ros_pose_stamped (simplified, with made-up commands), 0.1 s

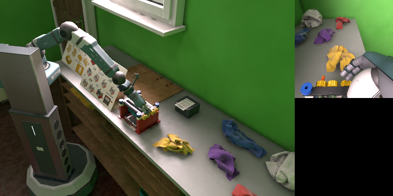R -58 -722 1017, 45 -43 -78, -83 -53 -19, 55, tips 15 12 125, 21 81 125, 4 82 125. Base. Camera -1137 -915 1890, 79 14 -59, 19 -98 2
pose: {position: {x: -0.0581, y: -0.7219, z: 1.0169}, orientation: {x: 0.813, y: -0.481, z: 0.319, w: 0.075}}
gripper: {position: 0.0551}
thumb: {thumb_x: 0.0151, thumb_y: 0.0116, thumb_z: 0.1246}
index: {index_x: 0.0209, index_y: 0.0815, index_z: 0.1253}
middle: {middle_x: 0.0038, middle_y: 0.0820, middle_z: 0.1253}
base: {forward: 0.0000, left: 0.0000, turn_left: 0.000}

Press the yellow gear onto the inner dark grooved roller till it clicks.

pose: {position: {x: -0.0623, y: -0.7215, z: 1.0223}, orientation: {x: 0.836, y: -0.459, z: 0.292, w: 0.063}}
gripper: {position: 0.0563}
thumb: {thumb_x: 0.0148, thumb_y: 0.0110, thumb_z: 0.1244}
index: {index_x: 0.0209, index_y: 0.0817, index_z: 0.1256}
middle: {middle_x: 0.0034, middle_y: 0.0848, middle_z: 0.1258}
